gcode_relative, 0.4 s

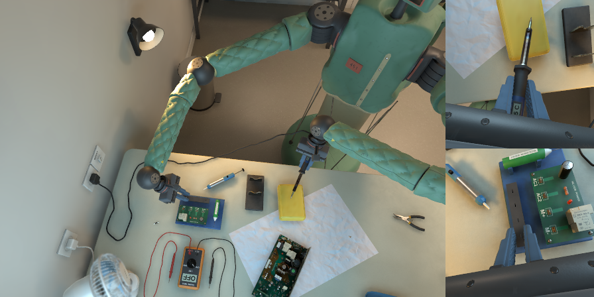R 931 -351 40, -26 51 -82, 89 45 0, 14. L 572 -5 139, 31 5 -95, 16 -99 0, 20. Base. Camera 1157 41 1257, -36 -29 -89, -58 82 -3

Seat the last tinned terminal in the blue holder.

T1 G91 G1 X-0.1 Y-0.6 Z-1.0 A0.1 B-0.4 C0.1 S0.0
T2 G91 G1 X0.0 Y0.0 Z0.0 A0.0 B0.0 C0.0 S0.0
